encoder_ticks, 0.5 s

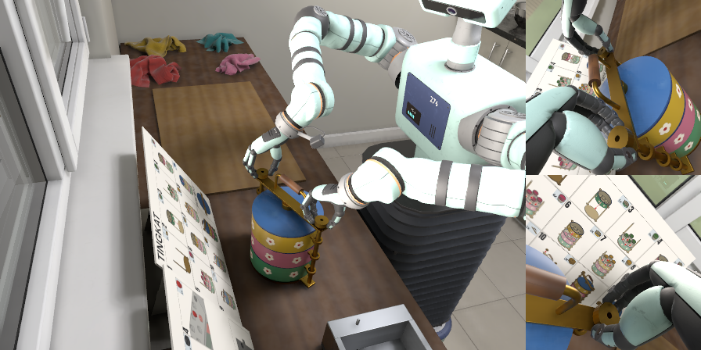R joints 118 24 -93 82 101 -89 121, 553 71 213, 0 0 -100, 99 -12 0, 22, tips 12 21 104, 18 56 105, 3 56 105. L joints 106 93 -98 117 124 -47 1, 475 246 212, 0 -1 -100, -64 77 -1, 23, tips 13 -22 104, 18 -57 105, 4 -57 105. Torso joints 222. Base. Camera 777 778 796, -24 -75 -62, -96 26 5
3389,2319,986,2980,3195,1034,3421,22,12,21,104,18,56,105,3,56,105,3251,3102,938,3380,3455,1515,2054,23,13,-22,104,18,-57,105,4,-57,105,222,0,0,2048

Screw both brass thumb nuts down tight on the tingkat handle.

3317,2391,1060,3038,3101,1161,3143,35,12,15,104,18,62,105,4,64,105,3307,3103,894,3459,3183,1495,2517,35,13,-15,105,19,-63,105,4,-63,105,222,0,0,2048
